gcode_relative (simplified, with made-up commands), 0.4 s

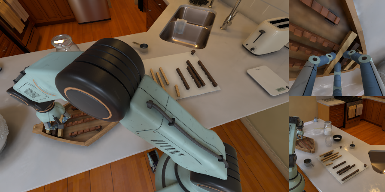R 336 530 51, 1 22 -97, 3 97 22, 23, tips 0 -11 147, 19 14 146, -20 13 147. Base. Camera 37 190 596, 49 -15 -86, -30 -96 0

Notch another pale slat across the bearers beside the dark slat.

G91 G1 X-0.2 Y0.1 Z-0.3 A0.0 B0.0 C0.0 S26.0
M100 (thumb) 0.0 -15.8 5.2
M100 (index) 6.8 9.7 1.2
M100 (middle) -6.8 10.7 1.7
